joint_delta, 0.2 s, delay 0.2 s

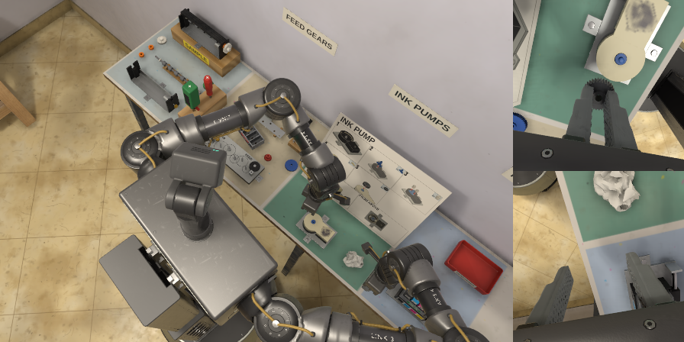R joints 107 56 -124 127 -68 -4 -120, 399 -365 121, 0 0 -100, 99 13 0, 58. L joints 97 -12 -110 93 -68 6 -58, 424 -69 109, 0 0 -100, -96 -29 0, 13. Torso joints 807. Base. Camera -26 -244 1385, 28 28 -92, 76 -65 3

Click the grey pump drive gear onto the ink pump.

R500499500500500500501500 L477444492444505495503494 B500500500
